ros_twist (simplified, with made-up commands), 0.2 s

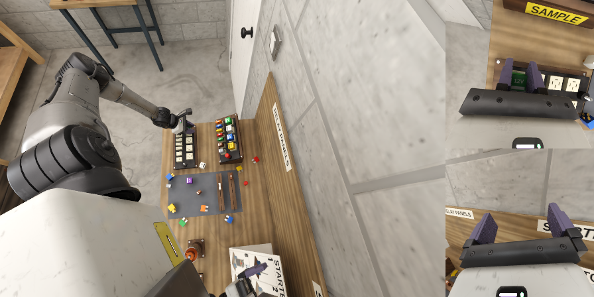R 196 -156 393, 92 -11 38, -19 -97 17, 94. L 293 504 70, 56 -30 -77, -48 -88 0, 26. Base. Head 56 69. Camera 191 47 906, 20 30 -93, 83 -56 0

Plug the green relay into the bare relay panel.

right_twist: {linear: {x: 0.000, y: 0.000, z: 0.000}, angular: {x: 0.00, y: 0.00, z: 0.00}}
right_gripper: {position: 0.094}
left_twist: {linear: {x: -0.001, y: 0.000, z: -0.016}, angular: {x: 0.00, y: 0.00, z: 0.00}}
left_gripper: {position: 0.020}
cmd_vel: {linear: {x: 0.000, y: 0.000}, angular: {z: 0.00}}
head: {pan: 0.00, tilt: 0.00}
